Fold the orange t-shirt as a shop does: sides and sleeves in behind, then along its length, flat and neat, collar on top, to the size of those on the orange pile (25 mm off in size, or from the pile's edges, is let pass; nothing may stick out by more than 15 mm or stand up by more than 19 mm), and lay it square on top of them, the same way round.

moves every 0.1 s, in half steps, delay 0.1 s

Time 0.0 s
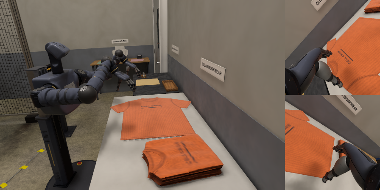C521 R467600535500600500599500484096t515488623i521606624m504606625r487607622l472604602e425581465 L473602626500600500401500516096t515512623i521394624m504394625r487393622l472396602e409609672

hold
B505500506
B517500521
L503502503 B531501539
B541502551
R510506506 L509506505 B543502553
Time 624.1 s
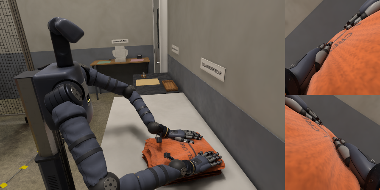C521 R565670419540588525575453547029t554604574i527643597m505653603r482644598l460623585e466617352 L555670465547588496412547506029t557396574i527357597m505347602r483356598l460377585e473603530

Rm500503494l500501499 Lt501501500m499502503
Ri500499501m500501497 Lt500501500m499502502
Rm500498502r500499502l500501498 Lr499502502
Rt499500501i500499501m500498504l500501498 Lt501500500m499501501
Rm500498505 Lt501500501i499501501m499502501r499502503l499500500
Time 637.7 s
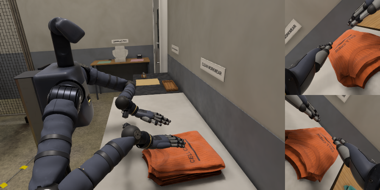C521 R516634408521597512585476548030t556604575i527643597m504653602r482644598l460623585e439599327 L506634459524597500403524500028t555396575i526359600m504347602r483358602l460378585e472598540

R540472505498506512500 L534472516495496512500
R537476505500506513500 L534476516497496510500
R535478506499506510500 L531480516495496509500
R532482506499504510500 L528484513495496509500
R527486505499504507500 L522486511496498507500
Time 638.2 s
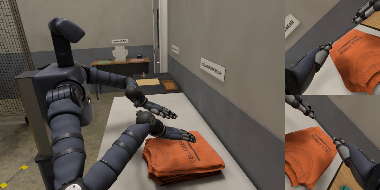C521 R526627410510599509590487542030t556604575i527643597m504653602r482644598l460623585e454601332 L515627463513599498401513495028t555396575i526359600m504347602r483358602l460378585e473593543

R514492502 L513492506
R503498500
R498500499500500500500
hold
hold
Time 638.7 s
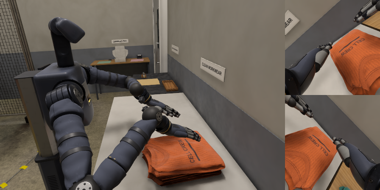C521 R530624410506600508591491540030t556604575i527643597m504653602r482644598l460623585e458603335 L519624465509600495401509493028t555396575i526359600m504347602r483358602l460378585e473592544

R502500501
hold
Re503474487
Re507452477
Re508450478
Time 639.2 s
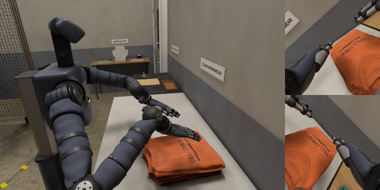C521 R530624410506600508591492541030t556604575i527643597m504653602r482644598l460623585e459600334 L519625465509599495401509493028t555396575i526359600m504347602r483358602l460378585e473592544

Re507458482 L502500501
R506500502503504500500 L507500501498496499500
R512500505508508499500 L513500503495494496500
R518502507510508498500 L519500503492492494500e497500503
R520502507510510498500 L523502504491490495500
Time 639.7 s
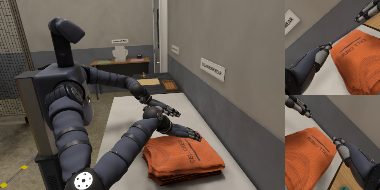C521 R532624411506599510592490538030t556604575i527643597m504653602r482644598l460623585e461593331 L520625465510599494401510491028t555396575i526359600m504347602r483358602l460378585e473593544

R522502508511512499500 L525502505491490495500
R523502509511514499500 L525502505490490494500
R523502509513514498500 L526504504488490492500
R523502509514514496500 L527504505486488491500
R525504508515514497500 L527504505486486491500
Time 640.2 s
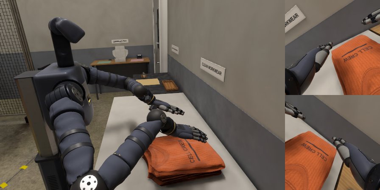C521 R538625414510597520596485525030t556604575i527643597m504653602r482644598l460623585e462598334 L527625466517598486403514480028t555396575i526359600m504347602r483358602l460378585e472595545

R526504509517514499500 L529504503486488491500
R528506508517514499500 L530504505485488490500
R528506508520514498500 L530506505483488489500
R529506506520514498500 L529508506482488490500e490514502
R528506508520514498500 L529506506481488489500e490514502
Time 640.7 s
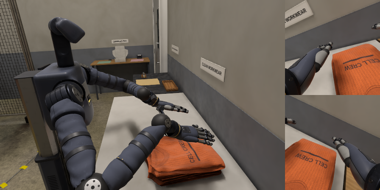C521 R546626416515593534598481509030t556604575i527643597m504653602r482644598l460623585e462604338 L536626467528593475408519466028t555396575i526359600m504347602r483358601l460378585e469599545

R527506505523514498500 L526508506481488489500e487520502
R527508505523514498500 L526508506481488489500e486522501
R526510504524514499500 L525508505478488489500e484524500
R526508504524512499500 L523510507478488489500e483524501
R524510502525510498500 L519510506478490489500
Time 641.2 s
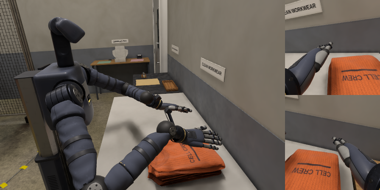C521 R554628418521583551598480492030t556604575i527643597m504653602r482644598l460623585e461611343 L544628468540583462414520452028t555396575i526359600m504347602r483358601l460378585e466604545

R523510501525510498500 L519508506479492488500
R521510500525510498500 L516510506478492486500
R521510500525508498500 L513512506475492487500
R520510498528508498500 L512512510473492488500
R519512496531506497500 L512512510472494487500
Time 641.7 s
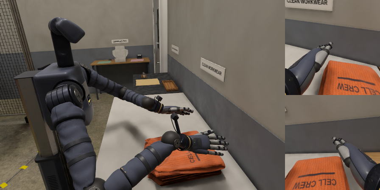C521 R560630419527569567596482479030t556604575i527643597m504653602r482644598l460623585e458617347 L550630469553568449421518441029t555396575i526359600m504347602r483358601l460378585e460612545

R519512493531506497500 L511510512472494484500e469528503
R518512491533506499500 L508512515472494484500
R518514491533506499500 L507512516470494485500
R518514491531504497500 L507514516472494487500
R515514492530504499500 L507514514472496487500
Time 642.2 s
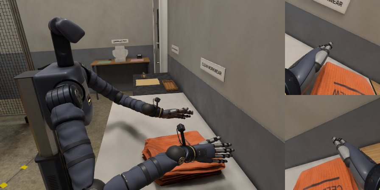C521 R566633418533545583594489469030t556604575i527643597m504653602r482644598l460623585e456621349 L553633472564544437426511433029t556396575i526359600m504347602r483358601l461378585e451621545

R513514490530504499500 L507516511473496488500
R511516493527504499500 L505516510476496488500e460544466
R511514493524504499500 L505516510478496489500r500501500e455548454
R510516498521504500500 L504516508479496490500r499497496e459540452
R510516495518504500500 L503516505484498491500e466532453
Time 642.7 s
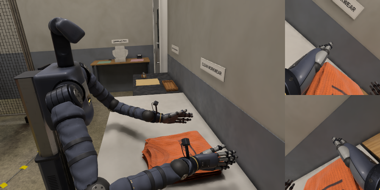C521 R570636417536521591593497464030t556604575i527643597m504653602r482644598l460623585e461614345 L555636475570521431429502429029t556396575i526358600m504347602r483359602l461378585e441632538

R504520498516502500500 L503518503485498493500
R503522500513500500500 L502520501487498494500r500496495
R502524504510500501500 L501524498491498495500r500497496
R500526506510500501500 L501528496493498496500e473522433
R500528506508500499500 L502526494493500496500e471520420
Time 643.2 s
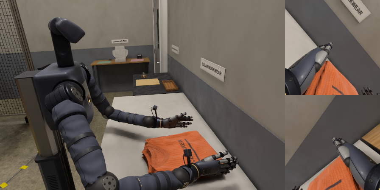C521 R571641416538508592593502462030t556604575i527643597m504653602r482644598l460623585e467610346 L556641476572508431430498428029t556396575i526358600m504347602r483358601l461378585e433638526

R500526506506500500500 L501526496494500498500e477514425
R502518504 L500518497496498499500e486508452
R502506501502500501500 L498508499e494502479
Le498500496
hold
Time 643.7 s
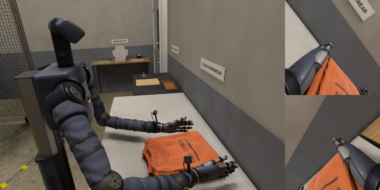C521 R572646417537503593593504463030t556604575i527643597m504653602r482644598l460623585e469612349 L556647474572503431431496428029t556396575i526358599m504347602r483358601l461378585e428642511

hold
R500500500
L500498500
L500496500
hold
L500498500
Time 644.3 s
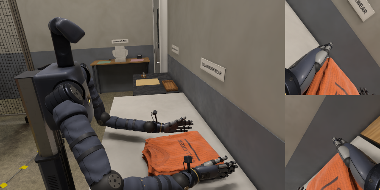C521 R572646417537503593593505462030t556604575i527643597m504653602r482644598l460623585e469612349 L556646474572503431431496428029t556396575i526358599m504347602r483358601l461378585e429642511

hold
hold
R499500502 L501500498
R498500506 L502502494
R497500510 L501502490500502500500
R495500512 L499502489
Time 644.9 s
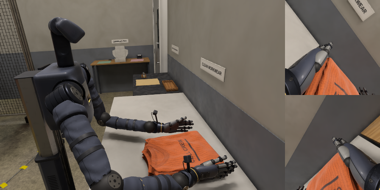C521 R571646418537503593593505462030t556604575i527643597m504653602r482644598l460623585e469612349 L557646474572503431431496428029t556396575i526358599m504347602r483358601l461378585e429642510

R497500510 L501502490e504498498
R497500510 L503500490
R498500512 L503500490
R497500513 L502500488
R497500510 L502500488e504500498
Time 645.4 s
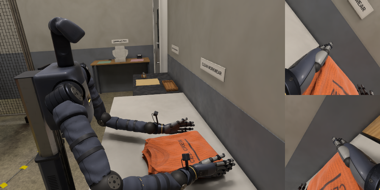C521 R571646421537503593593505462030t556604575i527643597m504653602r482644598l460623585e468614350 L557646470571503430430496428029t556396575i526358599m504347602r483358601l461378585e430641509

R497498510 L502500488e505498497
R498498512 L501500490e502498491
R498500512 L501498490i501498497
R498500512 L502500488
R498498512 L503500490
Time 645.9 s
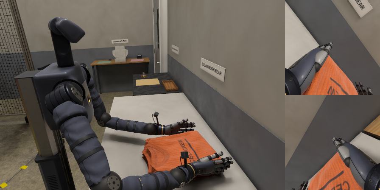C521 R570646424537503593593505462030t556604575i527643597m504653602r482644598l460623585e467615351 L558646467571503430430496428029t556396575i527358599m504347602r483358601l461378585e431641507

R497498510 L503498490
R497496510 L502494491
R498492509 L501490493e506500508
R499488507 L500490494e507498514
R499490507 L501492493e507498511
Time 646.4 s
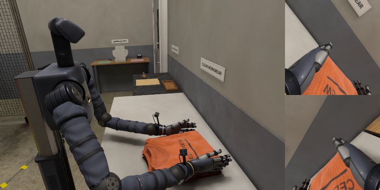C521 R569645427537503593593505462030t556604575i527643597m504653602r482644598l460623585e466617352 L558645465572503430430496428029t556396575i527359600m504347602r483358601l461378585e432640506

R498492506 L502492494e506498508
R496494507 L501492493e506498508
R498494509 L501494493e508496509
R499494510 L501496493e509496508
L501498496
